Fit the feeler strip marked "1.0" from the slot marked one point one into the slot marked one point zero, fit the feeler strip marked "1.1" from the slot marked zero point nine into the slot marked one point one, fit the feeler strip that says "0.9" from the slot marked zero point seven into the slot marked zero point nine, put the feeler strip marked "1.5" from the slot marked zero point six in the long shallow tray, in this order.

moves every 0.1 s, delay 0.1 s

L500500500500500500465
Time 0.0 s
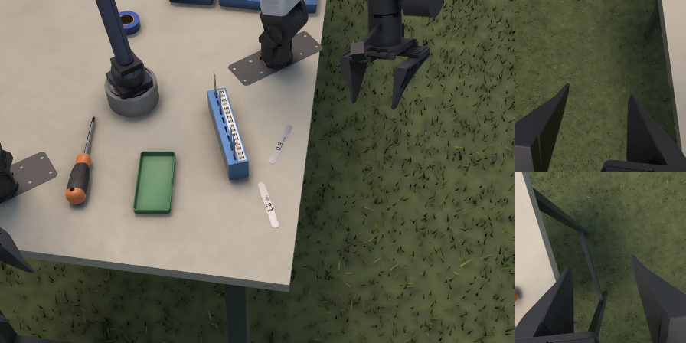C553 R417715361549586490475503403075 L553717450509590458418531549075

L492501502503508498500
L480502504509520496500
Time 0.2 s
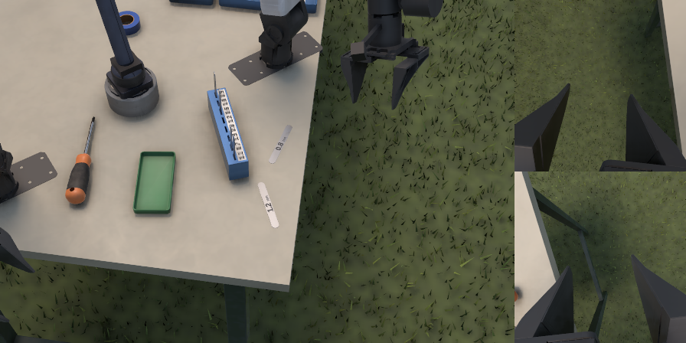C553 R417715361549586490475503403075 L553717450509590458419531549061

L466500504513535491500
L452497502517550487500
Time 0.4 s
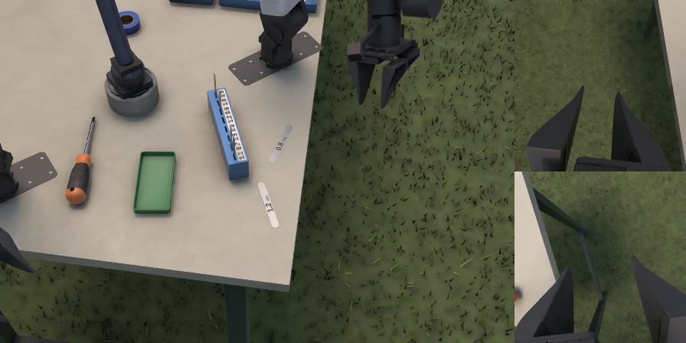C553 R417715361549586490475503403075 L551717450508591459422531555040

L446492500517559483500
L444490499517564480500
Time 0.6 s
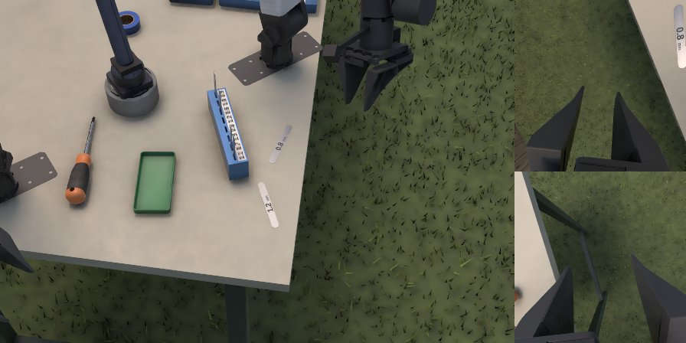C553 R417715361549586490475503403075 L543716449504593463439532573040

L443491499516567479500
L444491499516567478500
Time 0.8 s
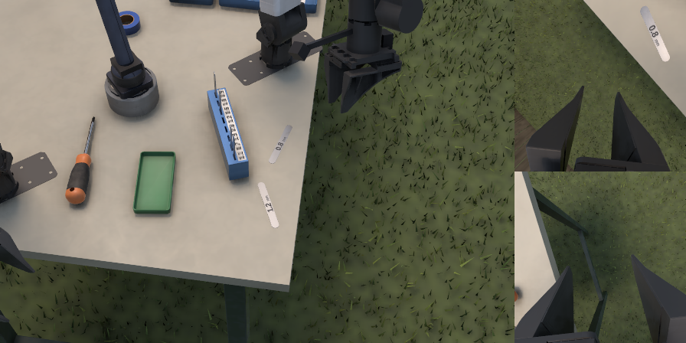C553 R417715361549586490475503403075 L534714447502594467468532589040

L447491498514567477500
L450490497513567477500
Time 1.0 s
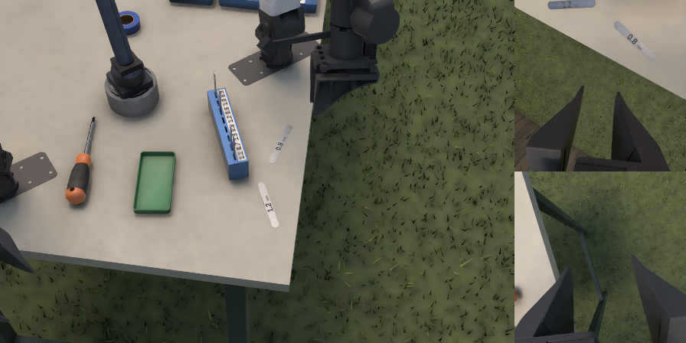C553 R417715361549586490475503403075 L524713445501596471502529596040

L452489496512567476500
L452489494511568476500
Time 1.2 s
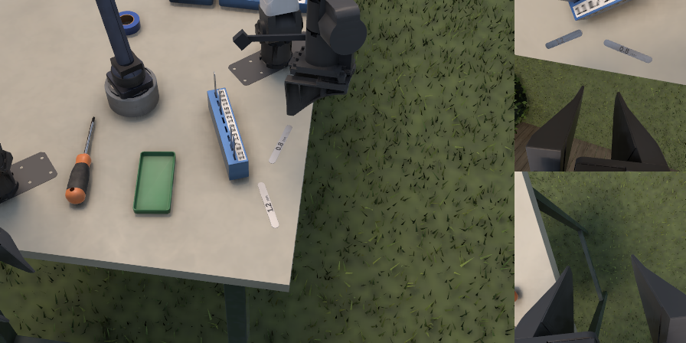C553 R417715361549586490475503403075 L515711443501597474536524590040

L452489492509566476500
L453489492507564477500
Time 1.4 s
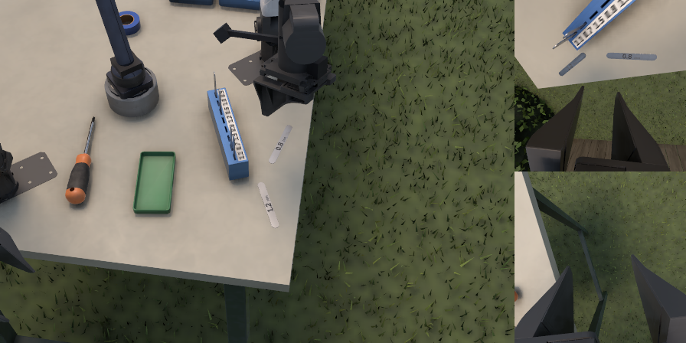C553 R417715361549586490475503403075 L505709441502597476565517574040

L459490492506555480500
L468492493504543483500
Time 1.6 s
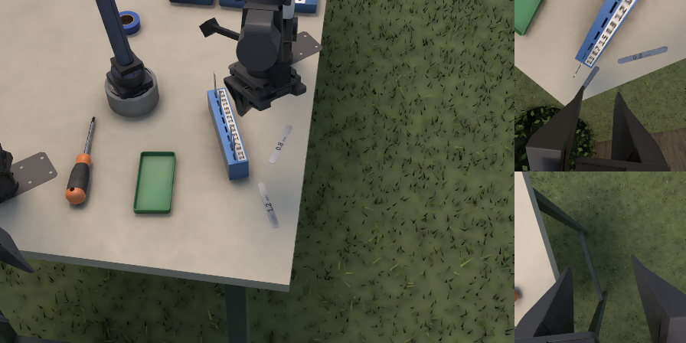C553 R417715361549586490475503403075 L496708439504597476586509550040

L481494495503529487500
L492497498502516491500
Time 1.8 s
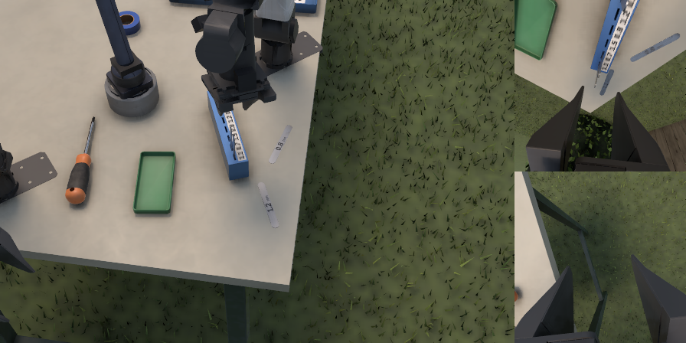C553 R417715361549586490475503403075 L489707438505597476595503531040

hold
L504498500
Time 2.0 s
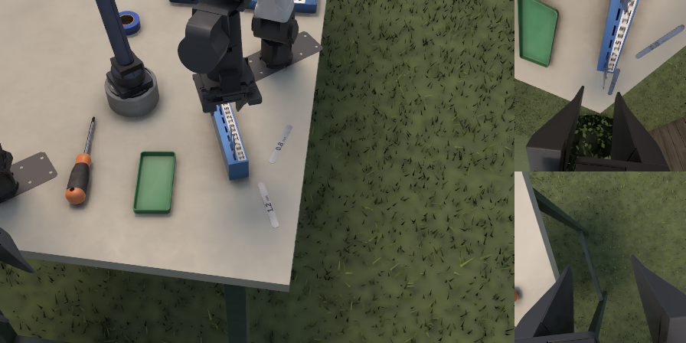C553 R417715361549586490475503403075 L487706438506597476597500523040

hold
hold
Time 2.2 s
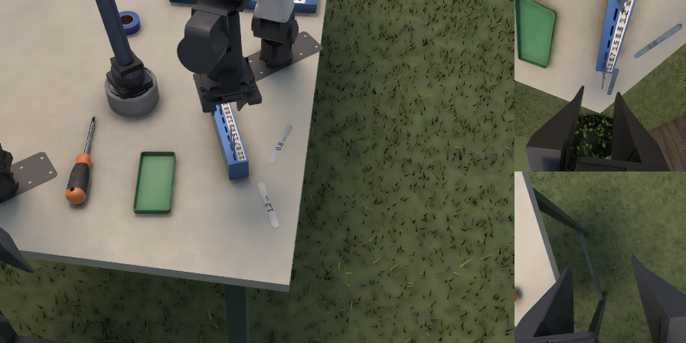C553 R417715361549586490475503403075 L488706438506597476597499523040

L504500496500501498500
L505510486498500499500
L507521475495499500500
L508532470494499501500
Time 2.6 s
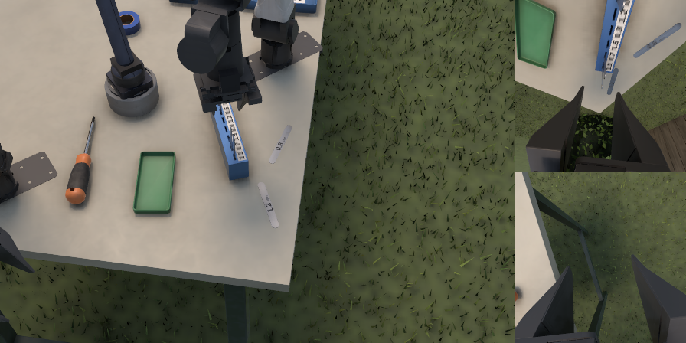C553 R417715361549586490475503403075 L488706438507597476597499523040

L510541471495498500476
L508542481498499500500
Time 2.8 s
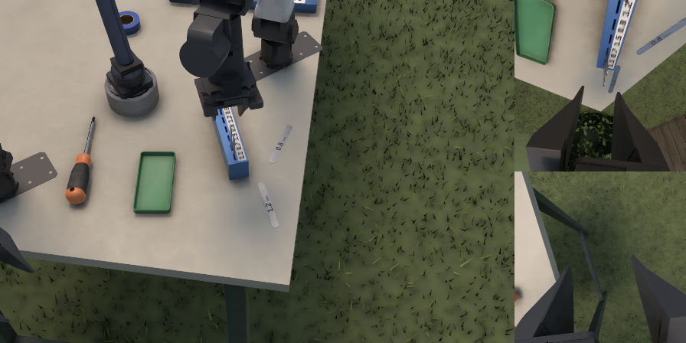C553 R417715361549586490475503403075 L489708435506596474597500524040

L505537489499500499500
L503527494
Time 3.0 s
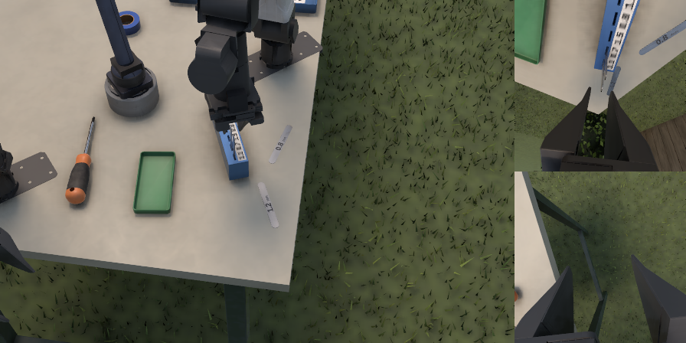C553 R417715361549586490475503403075 L491715433507596474597500526016

L503518497500501499500
hold
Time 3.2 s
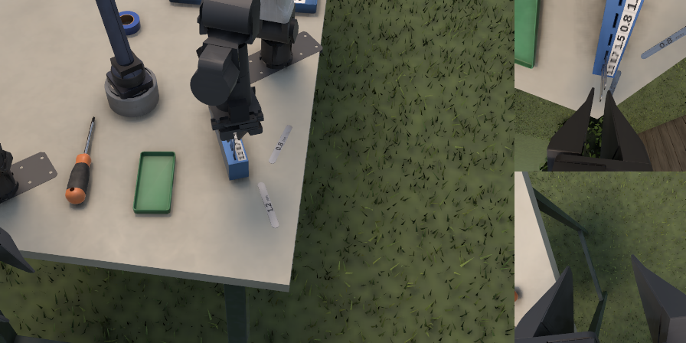C553 R417715361549586490475503403075 L491719432507596474597500526016

hold
hold
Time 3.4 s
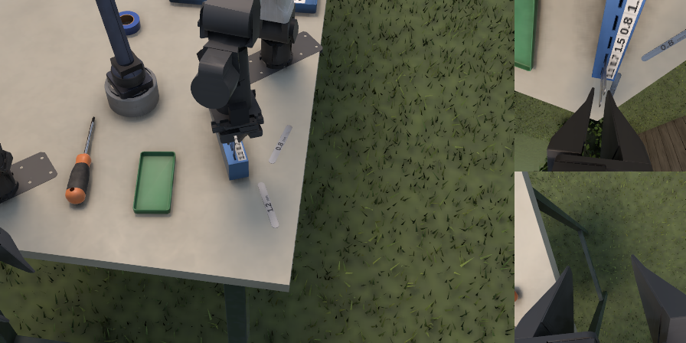C553 R417715361549586490475503403075 L491720432507596474597500526016

L503507498
hold
hold
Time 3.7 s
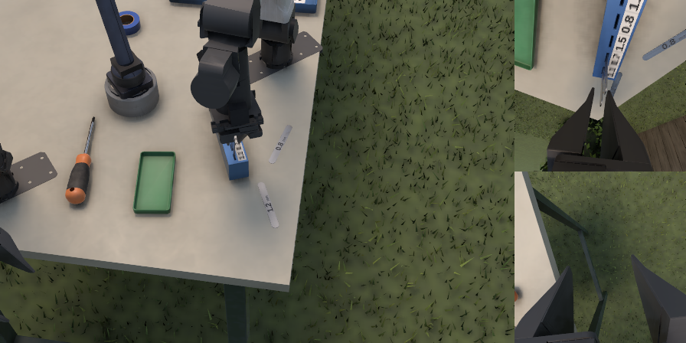C553 R417715361549586490475503403075 L491719432507596473597500526016

L502502502500498500500
L501497504499496501500
L501496505498496501500
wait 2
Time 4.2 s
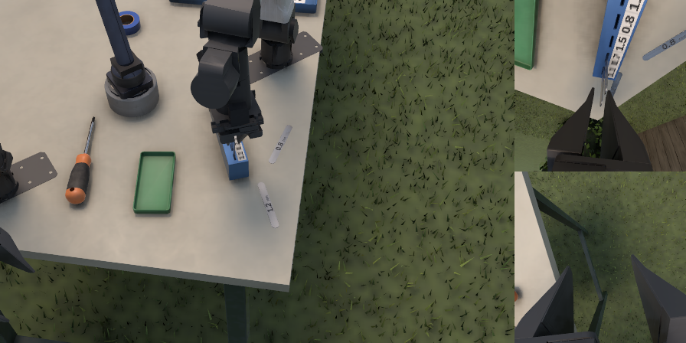C553 R417715361549586490475503403075 L491719432507596473596501526016

hold
hold
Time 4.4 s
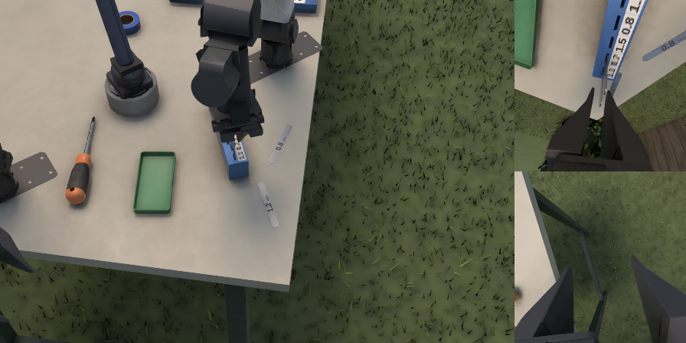C553 R417715361549586490475503403075 L491719432507596473596501527016

hold
L502498503499498500484
hold
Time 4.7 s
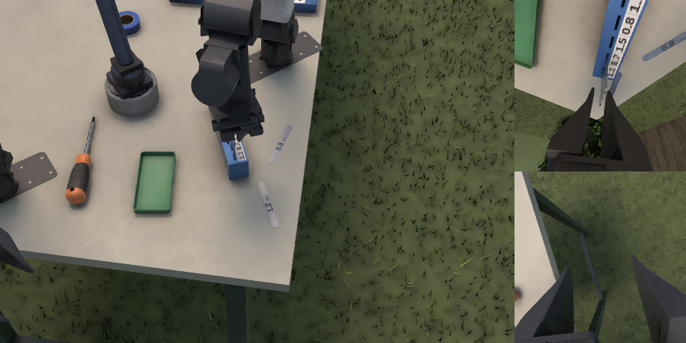C553 R417715361549586490475503403075 L491719432507596473596501527016

hold
hold
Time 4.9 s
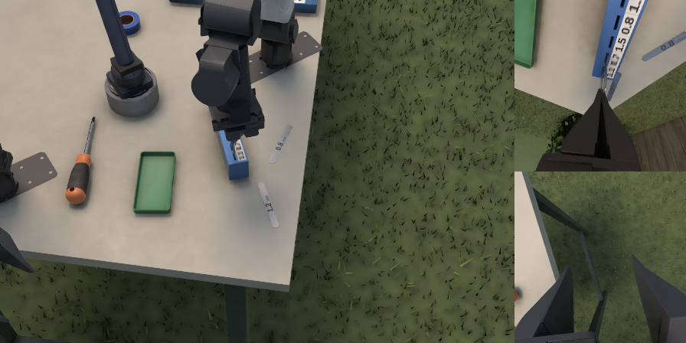C553 R417715361549586490475503403075 L491719432507596473596501527000

L501495503500499500500
L501490505502500498500
L501484505503500497500
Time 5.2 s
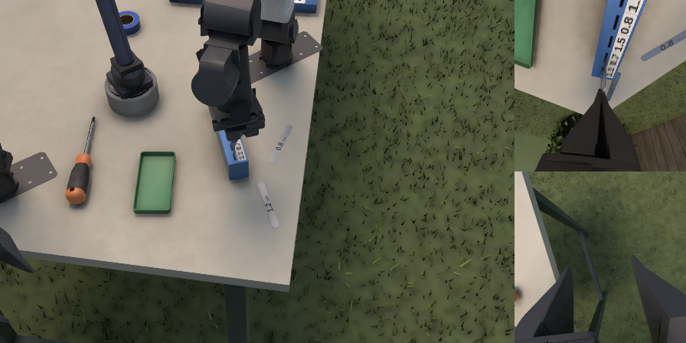C553 R417715361549586490475503403075 L491719433507596473596500527000

L501478505
L502474505503500497500
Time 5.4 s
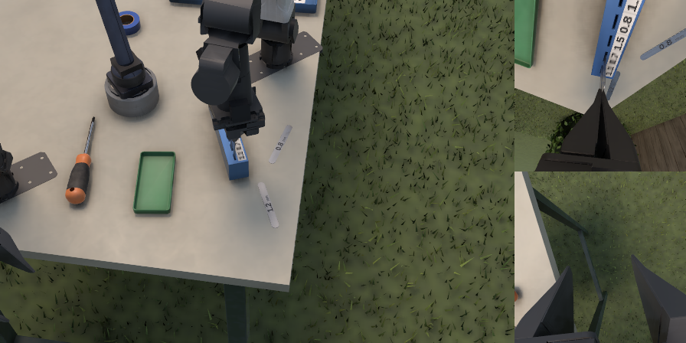C553 R417715361549586490475503403075 L491717433508596473596500527000

L502475506
L502476507
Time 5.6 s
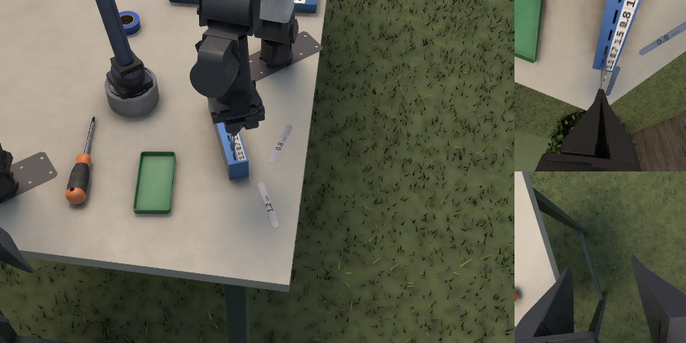C553 R417715361549586490475503403075 L491714433508596473596500527000

L502475506
L498475505502499497500
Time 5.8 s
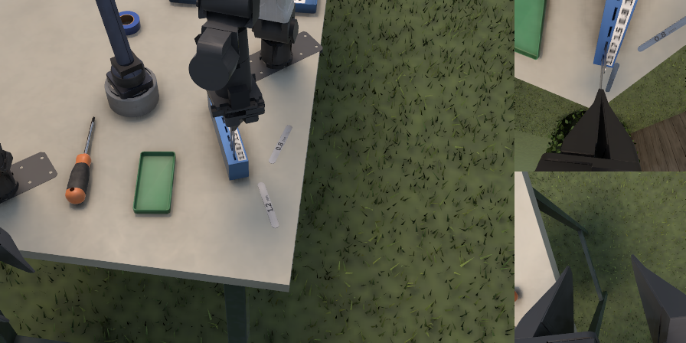C553 R417715361549586490475503403075 L491710433508596473596500527000

L492476503
L488481508501497498500
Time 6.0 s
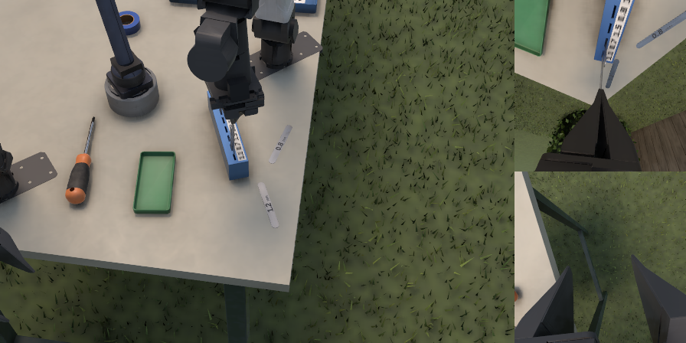C553 R417715361549586490475503403075 L490706433508596473596500526000

L486488519501496498500
L487494535
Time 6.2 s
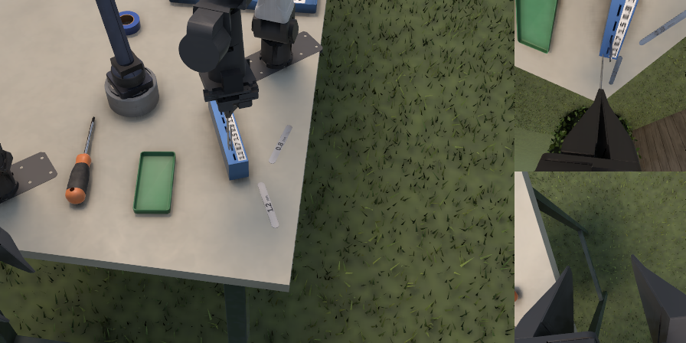C553 R417715361549586490475503403075 L488703433507596472597500526000

L488496550501495498500
L490497563
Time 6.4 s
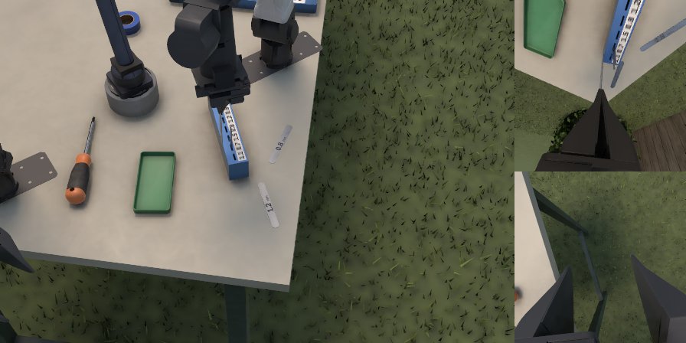C553 R417715361549586490475503403075 L484703438507596473597500526000

L491498570
L494499566500496497500
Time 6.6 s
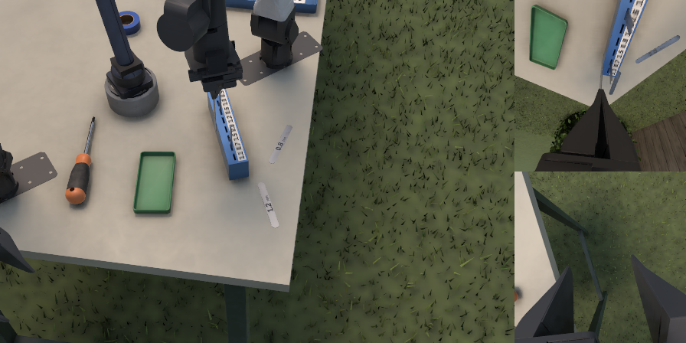C553 R417715361549586490475503403075 L482702446507596472597500526000

L498502556500497497500
L504504541499498497500
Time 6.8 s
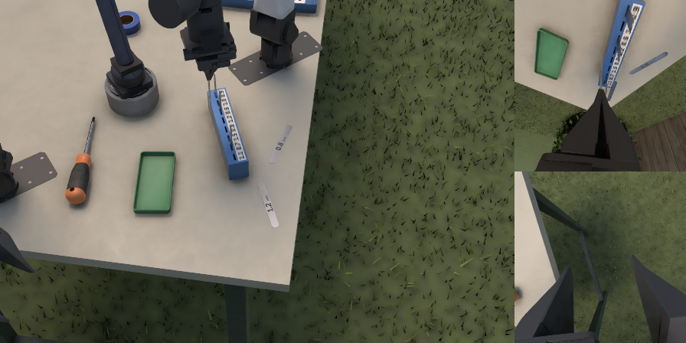C553 R417715361549586490475503403075 L480702455506596472597501525000

L511507523497498498500
L513509510495499499500
